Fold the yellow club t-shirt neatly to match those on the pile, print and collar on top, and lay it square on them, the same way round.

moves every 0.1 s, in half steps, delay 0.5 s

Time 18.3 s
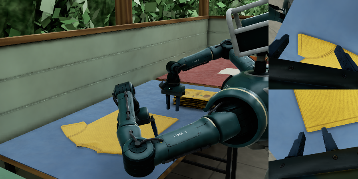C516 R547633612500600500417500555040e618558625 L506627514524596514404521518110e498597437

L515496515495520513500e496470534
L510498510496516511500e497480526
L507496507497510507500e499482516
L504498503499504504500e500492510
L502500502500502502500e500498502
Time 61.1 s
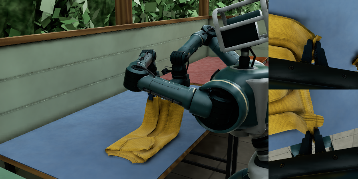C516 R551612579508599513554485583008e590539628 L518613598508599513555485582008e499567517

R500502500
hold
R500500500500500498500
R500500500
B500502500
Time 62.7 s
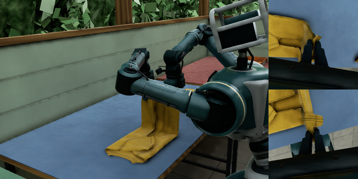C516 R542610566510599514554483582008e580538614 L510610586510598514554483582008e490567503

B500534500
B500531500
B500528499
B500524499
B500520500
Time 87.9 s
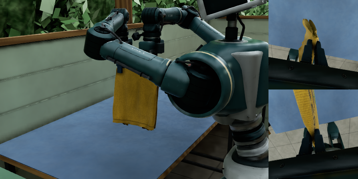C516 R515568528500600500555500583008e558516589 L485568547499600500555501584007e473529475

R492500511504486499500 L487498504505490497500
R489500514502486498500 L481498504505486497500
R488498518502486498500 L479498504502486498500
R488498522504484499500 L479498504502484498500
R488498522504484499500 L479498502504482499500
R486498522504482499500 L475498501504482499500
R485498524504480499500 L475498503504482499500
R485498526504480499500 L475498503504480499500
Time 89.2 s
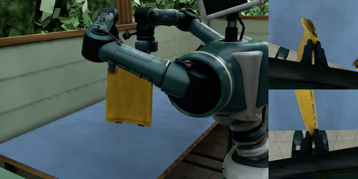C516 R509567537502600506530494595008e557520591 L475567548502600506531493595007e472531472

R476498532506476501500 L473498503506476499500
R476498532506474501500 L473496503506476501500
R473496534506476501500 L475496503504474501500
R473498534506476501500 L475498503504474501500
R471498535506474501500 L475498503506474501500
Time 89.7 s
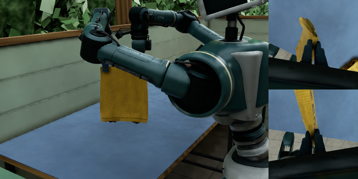C516 R503566546501599511509489599008e556522591 L468566549501599511510489599007e471531470

R471498535506474501500 L475498503506474501500
R469498533506474501500 L475498503506476501500
R469498535508474502500 L477498504506474501500
R469498533507474503500 L477498504506474501500
R467496532506476503500 L479496504506476501500
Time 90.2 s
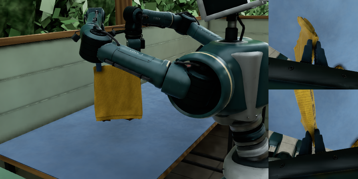C516 R496566555498599516486484598008e555524592 L461566550497599516486484598007e471531469

R467496532506476503500 L481496504506476501500
R468498530506476503500 L481498504506474503500e502490498
R468498530506476503500 L483498505506474503500
R468498530506476503500 L485496505506476503500
R468498528503476505500 L483498505504478503500
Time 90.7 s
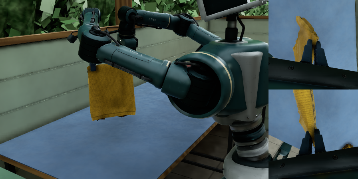C516 R488565564492598520463478590008e554525592 L454565551492598520464478591007e470531468

R468498528503478505500 L483498505504478503500
R468498528503478505500 L487498506504478503500
R469498525504478503500 L487498506504478503500
R471498523504480503500 L487498506504480503500
R471498523505482505500 L489498506504480503500
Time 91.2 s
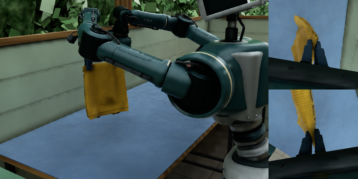C516 R479565573485596522444474579008e553527592 L449565552485596522445473579007e471529468

R473498521503482505500 L489498506504482503500
R474498519503482505500 L491498506503484505500
R474498517504484503500 L491498504502484502500
R477498516502486502500 L493498505502484502500
R479498514502486502500 L493498505502486502500
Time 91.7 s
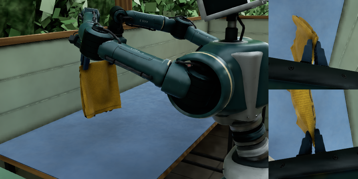C516 R471564580478595521431469566008e552529592 L446564554478595521431469566007e472529470

R484498511502488502500 L495498505502488502500
R491498506502494502500 L496500501
R498500502502498502500 L498500500
R500500500
hold
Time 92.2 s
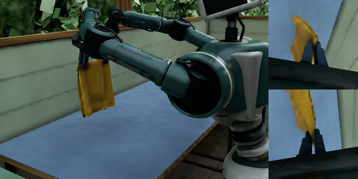C516 R464564585473594519423467554008e550530590 L443564555472594520423466555007e473528472

hold
hold
hold
hold
hold
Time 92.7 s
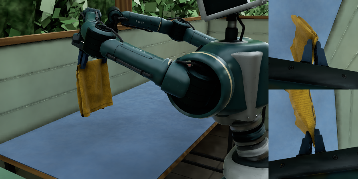C516 R463564585471594519422465552008e550530590 L443563556471594519422465552007e473528473

hold
hold
B500499500
B499497500
B499494500
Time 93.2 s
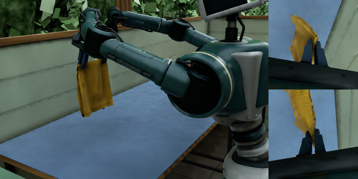C516 R463564585471594519422465552008e550530590 L443564556471594519422465552007e473528473

B498492500
B498490501
B497489501
B497487501
B497485500
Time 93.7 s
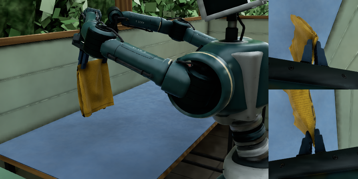C516 R464564586471594520422465552008e551530591 L444564556471594519422465552007e474528474

B496482501
B495480501
B495479501
B495478501
B495476501
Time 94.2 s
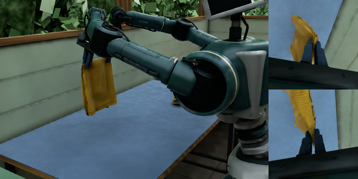C516 R468564590471594519422465551008e555530596 L449563561471594519422465552007e479528478

B494474501
B494472501
B493471501
B493469502
B493468502
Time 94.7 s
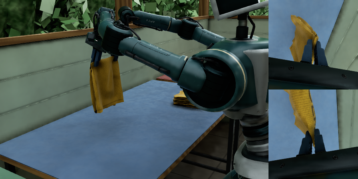C516 R477564598471594519421465551008e564530604 L457564568471594519422465552007e488528486

B493466502
B492465501
B492465501
B492465501
B491463502
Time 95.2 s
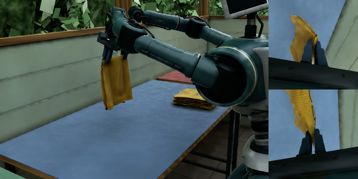C516 R488564609471594519421465551008e575530615 L469564579471594519422465551007e500528497

B491462502
B491461502
B491461502
B491461502
B491460502
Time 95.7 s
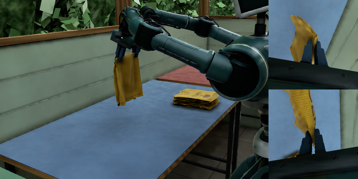C516 R502564623471594519421465550008e589530629 L482564593471594519421465551007e514528511

B491460502
B491459502
B491459502
B491459502
B491460501
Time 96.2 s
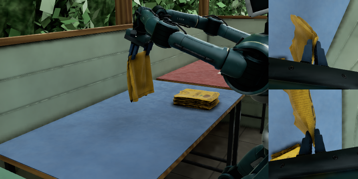C516 R517564637471594519421465550008e604530644 L498564607471594518421465550007e530528525

B491460501
B491461502
B491461502
B491462502
B491462502
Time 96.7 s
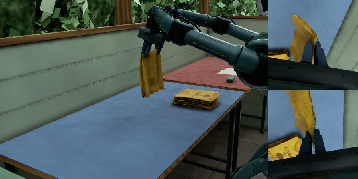C516 R532564653470594519420465549008e619530661 L513564622471594518421465550007e546528541

B492463502
B492464501
B492465501
B492466502
B493467502
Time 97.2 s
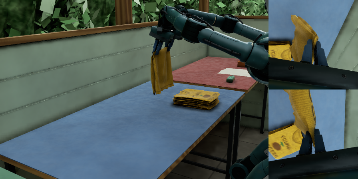C516 R547564667470594518420465549008e634530676 L528564637470594518420465549007e562528556

B493468501
B493469501
B493471502
B494473502
B495475501
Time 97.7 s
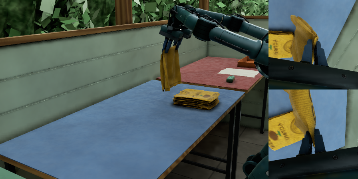C516 R560564681470594518420465548008e646530689 L541563650470594518420465549007e575528569

B495477501
B495478501
B495480501
B495482501
B496483500
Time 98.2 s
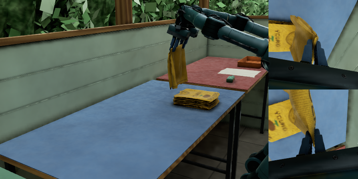C516 R570564692470594518419465548008e657530701 L552563661470594518420465548007e586528580

B497485500
B497487501
B498490501
B498492500
B499493500
